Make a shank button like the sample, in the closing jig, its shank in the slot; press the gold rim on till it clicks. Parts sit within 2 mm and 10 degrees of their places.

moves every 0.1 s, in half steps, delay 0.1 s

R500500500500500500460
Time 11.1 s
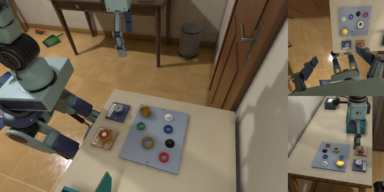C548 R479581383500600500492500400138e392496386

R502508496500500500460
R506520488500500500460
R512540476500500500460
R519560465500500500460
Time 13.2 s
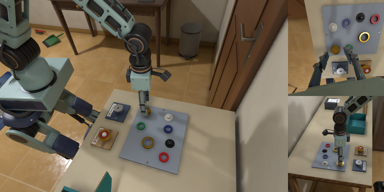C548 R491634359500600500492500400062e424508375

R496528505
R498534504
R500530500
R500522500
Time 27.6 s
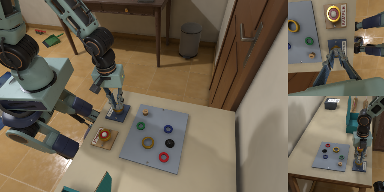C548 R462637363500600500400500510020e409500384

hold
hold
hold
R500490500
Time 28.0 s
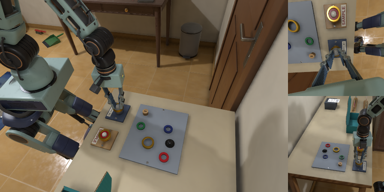C548 R462637363500600500400500510026e409500384

R504476495500500500519
R522472473
R544480449
R559494432
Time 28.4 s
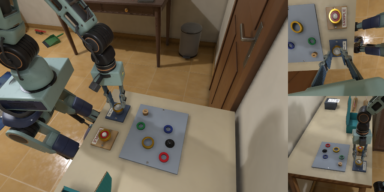C548 R465633359500600500400500510045e409500383

R565504424
R567510420e565534463
R567510420e562536460
R567508420e558540460
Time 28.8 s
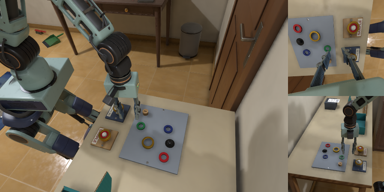C548 R479634343500600501401499510047e423507375

R570510421497500500500e558546460
R570510421
R569510422
R564510426
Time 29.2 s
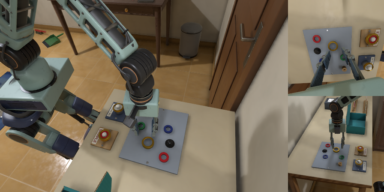C548 R494636326499600500401499510047e436519366

R557508433
R545506450
R528504468
R513502485
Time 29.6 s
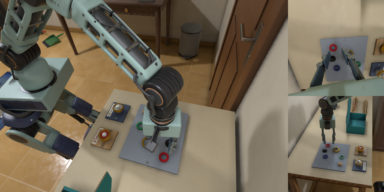C548 R505638314499600501401499510047e442527360

hold
R501500502
hold
hold
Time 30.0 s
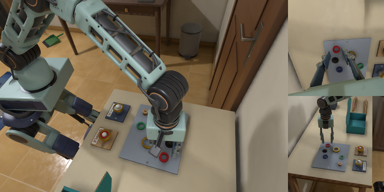C548 R506638312500600500401500510047e443529359

hold
R497512500
R497526500
R499530498
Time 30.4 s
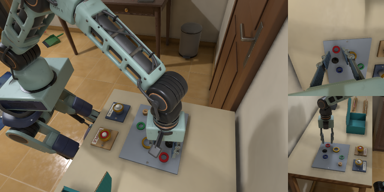C548 R506640312500600500401500510047e443529359

R500526500
R500520500
R500514500
R500506500500498500500
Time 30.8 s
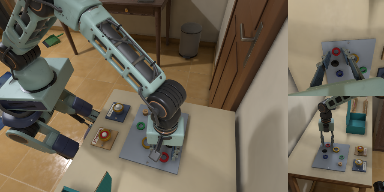C548 R506645312500600500401500510047e445531358

R500502500
hold
R500500500500500500482
hold
hold
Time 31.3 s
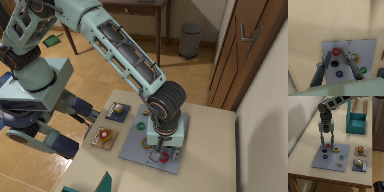C548 R506645312500600500400500510047e445531358

hold
hold
hold
R500500500500500500494
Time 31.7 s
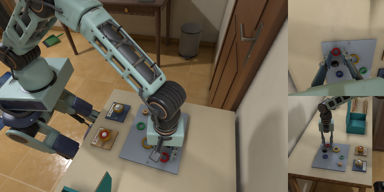C548 R506645312500600500400500510033e445531358

hold
hold
R500482500
R498462501
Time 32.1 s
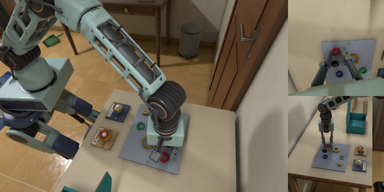C548 R506644312500600500400500510033e444531358

R492436509
R482424519
R459438542
R438464563
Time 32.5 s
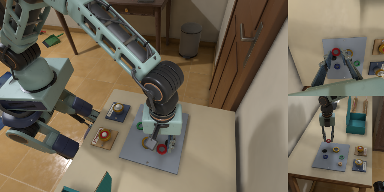C548 R503631315501600500400501509033e440525361

R426486577
R424496579501502502500
R424500579
R424502579
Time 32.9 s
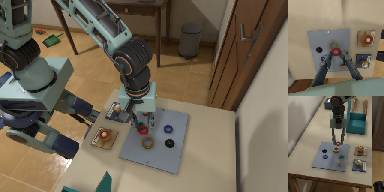C548 R487628331501600499401501510033e427511371

R424502581
R426500577
R429500575
R434500568
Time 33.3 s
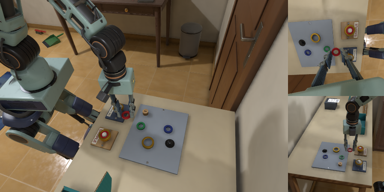C548 R469628350500600499400501510033e409500381

R452500552
R468500534
R485502517
hold
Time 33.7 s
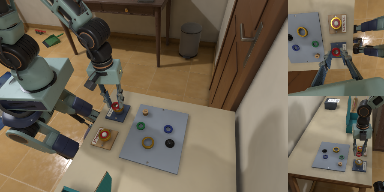C548 R461628358500600499400500510033e402498383

R500500500
hold
hold
hold
R503508513
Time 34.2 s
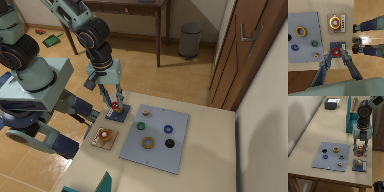C548 R461628358500600500400500510033e402498383

R502516526502500499500
R502524526
R502524519
R502522509
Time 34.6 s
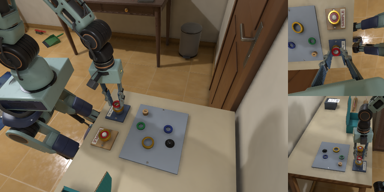C548 R462632363500600500400500510033e404498384

R500518503
R500514500
R500512500
R500510500
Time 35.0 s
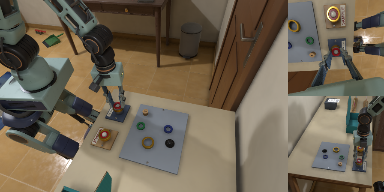C548 R462636364500600500400500510033e407500383

R500510500
hold
hold
hold
R500500500500500500515
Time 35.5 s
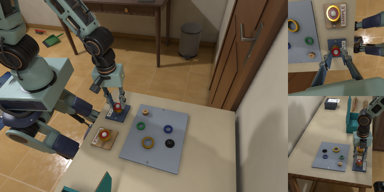C548 R462637364500600500400500510033e408500383

hold
hold
hold
hold
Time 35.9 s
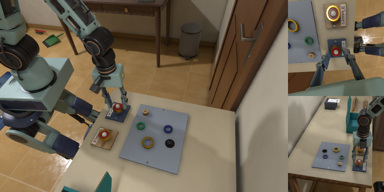C548 R462637364500600500400500510048e408500383

hold
R502484499
R505470494500500500509
R524474469
R546488442
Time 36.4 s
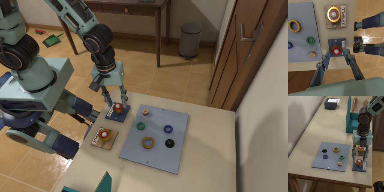C548 R462634363500600500400500510048e406499383

R561502422
R567510416
R568516415497500500500
R568516415
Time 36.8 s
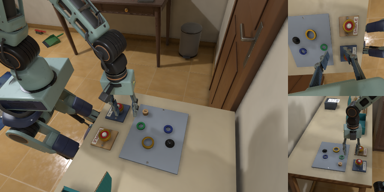C548 R476634346499600501401499510057e421506376

R566514419
R561514425
R546510445
R530506464
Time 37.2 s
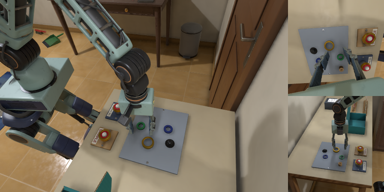C548 R490637329499600500401499510057e433515369

R514502482
hold
hold
hold
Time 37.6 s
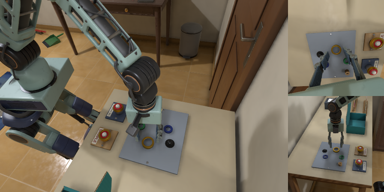C548 R492638325500600500401500510057e434517367

hold
R500512500
R498524501
R498530501
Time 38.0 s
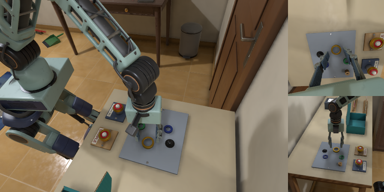C548 R492639326500600500401500510057e435517367

R500524500
R500518500
R500514500
hold
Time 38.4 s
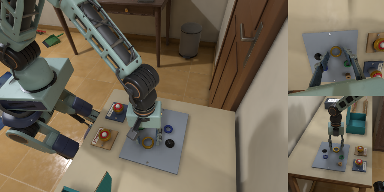C548 R492644326500600500401500510057e436519366

hold
R500500500500500500483
hold
hold
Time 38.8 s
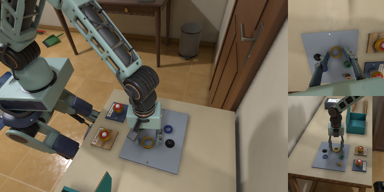C548 R492645326500600500401500510056e437519366

hold
hold
hold
R500500500500500500494
hold
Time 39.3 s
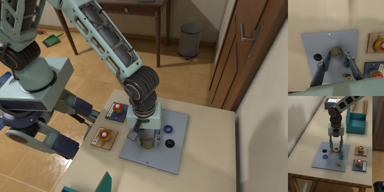C548 R492645326500600500401500510044e437519366

hold
hold
hold
R500484500
R500468500
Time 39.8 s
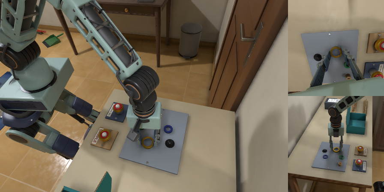C548 R492644326500600500401500510044e436519367

R496444505
R489432511
R469438532
R449458552
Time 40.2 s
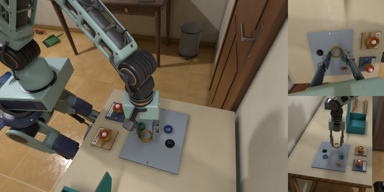C548 R489631329500600500401500510044e428512371

R437478566
R432492570
R432500570
R433502567503500500500
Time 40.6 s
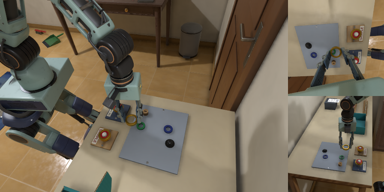C548 R475628343500600499400501510044e415503378

R436502564
R444500558
R459500545
R474500528
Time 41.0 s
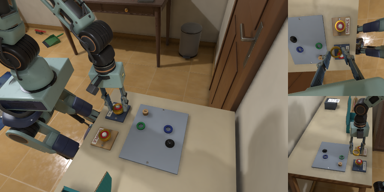C548 R463628356501600500400501510044e403498382

R487502513
hold
R500500500
hold
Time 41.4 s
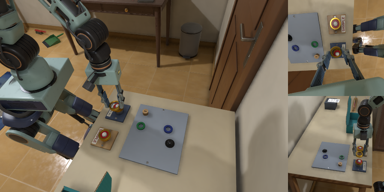C548 R461628357500600500400500510044e402498383

hold
R501508514
R505518529
R505526529
R504528522
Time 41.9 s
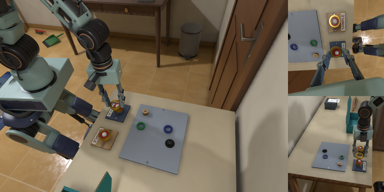C548 R462631361500600500400500510044e404499384

R500524513
R499518506
R500516500500500500500
R502518499
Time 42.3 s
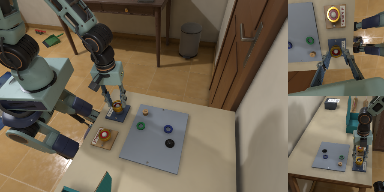C548 R462635364500600500400500510044e407500384

R500512500
hold
hold
R500504500500500500510
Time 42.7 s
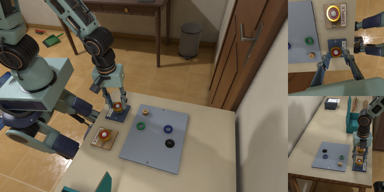C548 R462637363500600500400500510044e408500384

R500504500500500500507
hold
hold
R499492498
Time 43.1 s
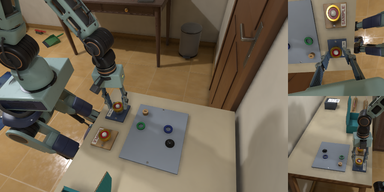C548 R462638364500600500400500510051e409500384

R500480500
R500478500500500500479
hold
R502498499
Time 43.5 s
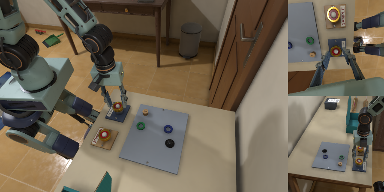C548 R462635363500600500400500510046e406499384

hold
R500504500
R500510500
R500516500
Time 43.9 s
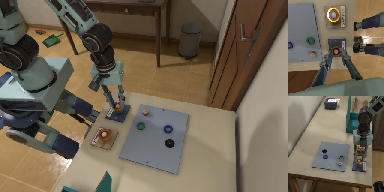C548 R462635363500600500400500510030e407499384

R500518500
R500526500
R500532500
R500534500
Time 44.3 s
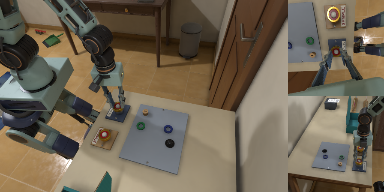C548 R462636363500600500400500510031e408500384

R500534500
hold
hold
R500522500
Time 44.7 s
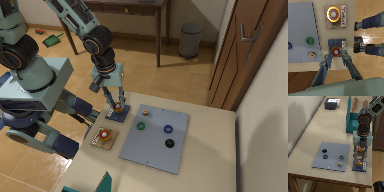C548 R462636363500600500400500510031e408500384

R498508501
R498500501
R498494501500500500523
R500492500
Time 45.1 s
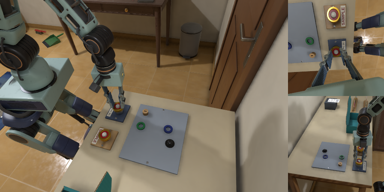C548 R462636363500600500400500510030e407500384

hold
hold
hold
hold
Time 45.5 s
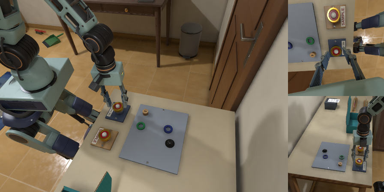C548 R462635363500600500400500510054e406499384

R500502500
R500510500
R500518500
R500514500
hold
